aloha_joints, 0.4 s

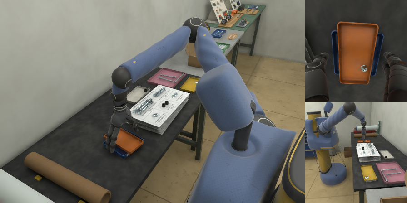R joints 122 29 -112 121 -71 20 89, 637 -80 46, 1 1 -100, 0 100 1, 152, tips 0 -92 177, 15 91 178, -15 90 178. Torso joints 456. Base. Camera -96 529 881, 55 -63 -55, -76 -65 -2
[2.126, 0.513, -1.957, 2.103, -1.237, 0.353, 1.554, 1.00, 0.000, -0.092, 0.177, 0.015, 0.091, 0.178, -0.015, 0.090, 0.178, 0.456, 0.000, 0.000, 0.000]

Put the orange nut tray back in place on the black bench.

[2.132, 0.513, -1.953, 2.100, -1.243, 0.364, 1.552, 1.00, 0.000, -0.090, 0.177, 0.015, 0.088, 0.178, -0.015, 0.088, 0.178, 0.456, 0.000, 0.000, 0.000]
